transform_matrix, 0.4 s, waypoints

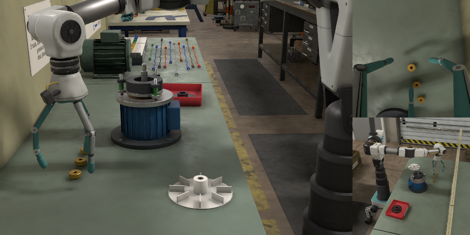R 649 91 46, 0 0 -100, 70 -72 0, 115, tips 0 -64 199, 56 32 200, -55 32 200. Base. Camera 428 1027 466, -1 -95 -32, -100 1 -1
matrix: 0.716 0.698 -0.005 0.649 0.698 -0.716 -0.001 0.091 -0.004 -0.003 -1.000 0.046; gripper: 0.115; thumb: 0.000 -0.064 0.199; index: 0.056 0.032 0.200; middle: -0.055 0.032 0.200
base: 0.000 0.000 0.000

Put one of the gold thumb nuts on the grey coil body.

matrix: 0.715 0.699 0.000 0.649 0.699 -0.715 0.003 0.091 0.002 -0.002 -1.000 0.041; gripper: 0.112; thumb: 0.000 -0.061 0.199; index: 0.054 0.031 0.200; middle: -0.053 0.031 0.200
